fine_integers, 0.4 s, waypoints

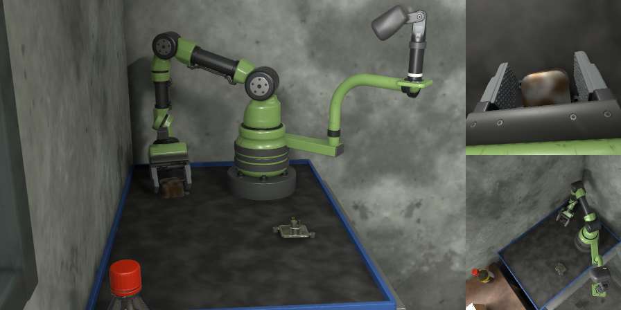R 182 -148 35, 43 54 -72, 79 -62 0, 71. Camera 1167 791 550, -76 -57 -31, -60 80 -1
18185,-14782,3451,-23777,-11612,-9629,7101

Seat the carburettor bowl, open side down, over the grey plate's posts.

18142,-14695,4002,-23783,-11612,-9624,5065
